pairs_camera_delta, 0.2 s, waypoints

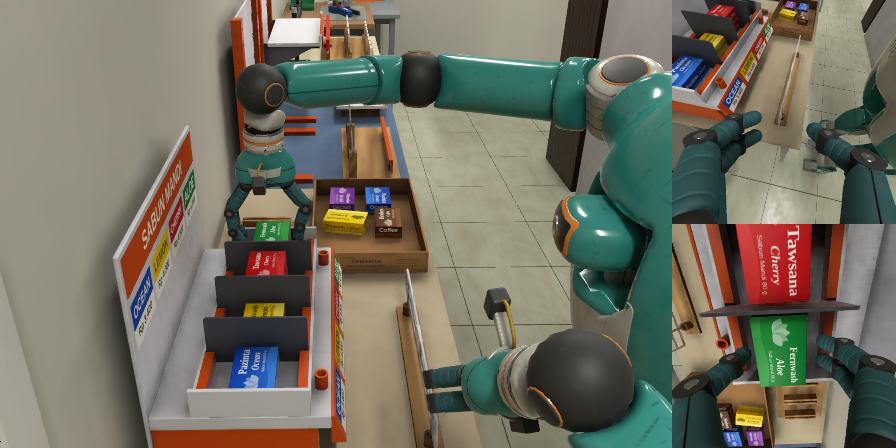R -106 14 1076, 0 88 48, -100 1 -1, 72, tips 0 -46 146, 12 43 147, -12 44 147. L 144 167 707, -12 24 96, 98 -10 15, 49, tips 0 34 146, 12 -33 147, -12 -33 147. Base. Camera 683, -1 -88 -47

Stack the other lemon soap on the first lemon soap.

R: position x=+13 y=-40 z=+18 rotation rx=-0.2 ry=-12.4 rz=-6.5 grip=+1 thumb thumb_x=+0 thumb_y=+0 thumb_z=+0 index index_x=+0 index_y=+0 index_z=+0 middle middle_x=+0 middle_y=+1 middle_z=+0 | L: position x=+0 y=+0 z=+0 rotation rx=+0.0 ry=-0.1 rz=+0.3 grip=+1 thumb thumb_x=+0 thumb_y=+1 thumb_z=+0 index index_x=+0 index_y=-1 index_z=+0 middle middle_x=+0 middle_y=-1 middle_z=+0 | base forward=+0 left=+0 turn_left=+0.0
